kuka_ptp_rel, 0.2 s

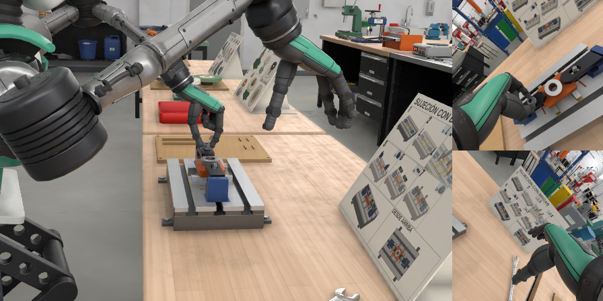R joints 112 90 -73 112 -93 82 -158, 468 -400 258, 0 1 -100, 100 0 0, 96, tips 15 -12 123, 21 106 124, 4 106 125, -13 107 122, -28 104 102. L joints 132 39 -120 121 70 -52 71, 486 42 108, 0 -1 -100, -94 35 -1, 5, tips 16 -33 124, 16 -60 125, 6 -45 62, -10 -43 56, -22 -42 51. Torso joints 204. Base. Camera 32 -1099 437, 39 88 -27, 92 -39 4

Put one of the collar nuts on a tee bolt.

R: PTP_REL {A1 -0.13, A2 0.06, A3 -0.13, A4 -0.01, A5 -0.03, A6 -0.20, A7 -0.05}
L: PTP_REL {A1 -1.25, A2 2.79, A3 -0.29, A4 -3.00, A5 11.81, A6 8.70, A7 -27.40}
L: GRIP(0.0)
SET_torso({t1 0.8})
